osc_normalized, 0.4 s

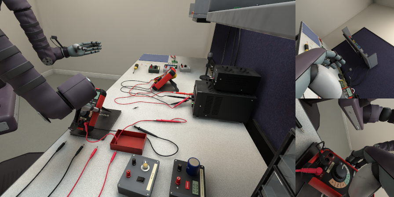R 445 -326 854, 58 41 -70, -58 81 0, 74, tips 15 -1 140, 21 88 141, 4 88 140, -12 89 136, -27 89 121. L 594 60 1030, 61 -78 12, -78 -62 -6, 114, tips 15 24 137, 21 -109 141, 4 -109 141, -13 -110 136, -28 -111 118. Camera 324 -910 1206, 51 72 -47, 83 -56 3

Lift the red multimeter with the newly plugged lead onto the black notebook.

[0.008, 0.003, -0.026, -0.002, 0.002, 0.015, -0.04, 0.000, 0.000, 0.000, 0.000, 0.000, 0.000, 0.000, 0.000, 0.000, 0.000, 0.000, 0.000, 0.000, 0.000, 0.000, 0.000, 0.000, 0.000, 0.000, 0.000, 0.000, -1.00, 0.000, 0.000, 0.000, 0.000, 0.000, 0.000, 0.000, 0.000, 0.000, 0.000, 0.000, 0.000, 0.000, 0.000, 0.000]
